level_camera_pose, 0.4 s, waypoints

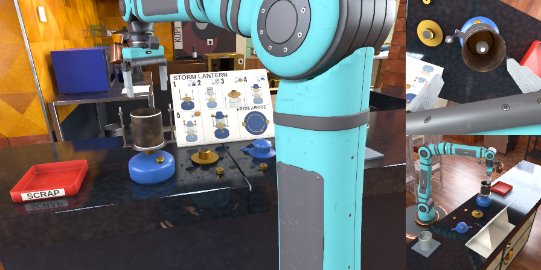R -168 153 782, 1 100 0, -70 1 -71, 108. Camera 1224, -1 36 93, 100 3 0
R458538446501600500430501429108

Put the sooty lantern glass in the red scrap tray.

R456540440500600500430500429108
